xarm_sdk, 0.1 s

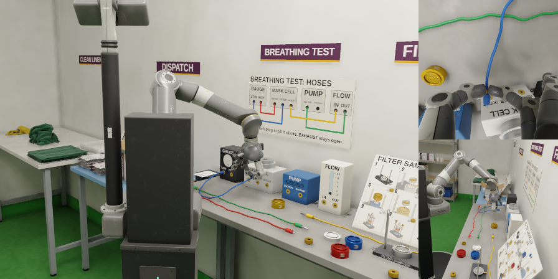R 500 -315 98, 22 -9 -97, 80 59 12, 2, tips 0 -16 158, 30 115 165, 0 9 160, -30 111 167. Base. Camera -1254 -210 616, 98 5 -19, 6 -100 1
arm.set_servo_cartesian([500.4, -315.2, 98.3, 172.7, 11.3, 125.0])
arm.set_gripper_position(9)
arm.move_thumb(0.0, -15.8, 157.9)
arm.move_index(30.3, 114.8, 165.2)
arm.move_middle(0.0, 9.2, 159.9)
arm.move_ring(-30.3, 111.3, 167.5)
base.move(0.0, 0.0, 0.0)

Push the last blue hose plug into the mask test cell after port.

arm.set_servo_cartesian([535.1, -301.8, 75.1, 173.5, 7.1, 132.1])
arm.set_gripper_position(0)
arm.move_thumb(0.0, -12.6, 156.4)
arm.move_index(30.3, 113.8, 165.3)
arm.move_middle(0.0, 4.6, 157.4)
arm.move_ring(-30.3, 111.7, 166.4)
base.move(-0.1, 0.0, 0.0)
